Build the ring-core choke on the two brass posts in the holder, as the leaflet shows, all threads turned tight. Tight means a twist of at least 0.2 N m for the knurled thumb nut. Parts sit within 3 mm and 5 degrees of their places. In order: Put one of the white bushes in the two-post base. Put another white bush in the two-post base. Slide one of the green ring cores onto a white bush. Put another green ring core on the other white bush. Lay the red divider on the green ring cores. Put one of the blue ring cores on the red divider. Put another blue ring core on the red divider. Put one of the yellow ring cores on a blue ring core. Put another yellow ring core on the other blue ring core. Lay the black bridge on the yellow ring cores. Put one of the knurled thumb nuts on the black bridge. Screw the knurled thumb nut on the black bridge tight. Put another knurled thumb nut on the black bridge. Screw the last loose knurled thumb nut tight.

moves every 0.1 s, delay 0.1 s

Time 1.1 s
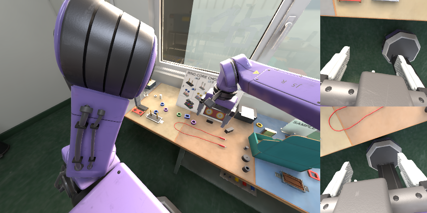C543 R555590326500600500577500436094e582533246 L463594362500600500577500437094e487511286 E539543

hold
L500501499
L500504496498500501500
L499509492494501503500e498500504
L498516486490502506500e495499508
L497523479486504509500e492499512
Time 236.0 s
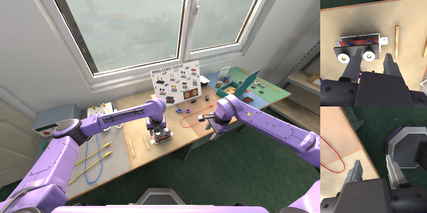C547 R568630321500600500518500402051e629582264 L495638326500600500401500488046e415593303 E500547

L449479459499499500506e448484475
L448482458e448484470
L451483459499499501500e451485468
L458486466
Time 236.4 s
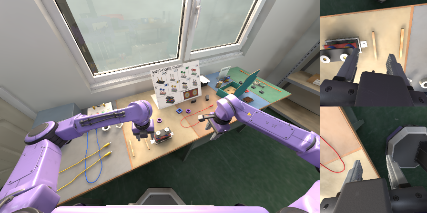C547 R568630322500600500518500402051e629582264 L480630315501600500401501487058e399588296 E500547

L468490473
L480494483
L490497491499500501503
hold
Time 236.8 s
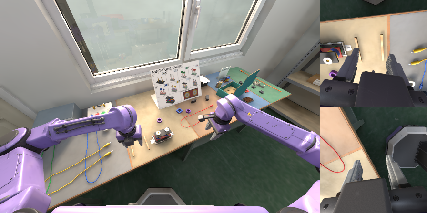C547 R568630322500600500518500402051e629582264 L469627306500600500401500487058e388585287 E500547

hold
hold
hold
hold
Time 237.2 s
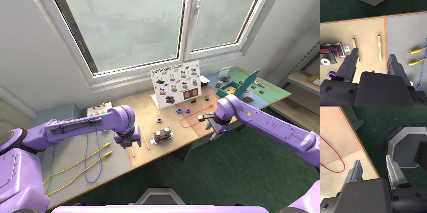C547 R568630322500600500518500402051e629581264 L468626305500600499401500487061e387584287 E500547

hold
hold
hold
hold
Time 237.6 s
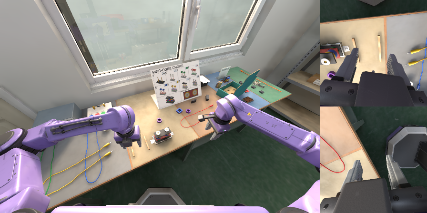C547 R568630322500600500518500402051e629581264 L468626305500600499401499487061e387584287 E500547

hold
hold
hold
hold
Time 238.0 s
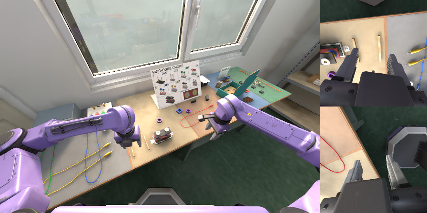C547 R568630322500600500518500402051e629581264 L468626305500600499401499487061e387584287 E500547

done
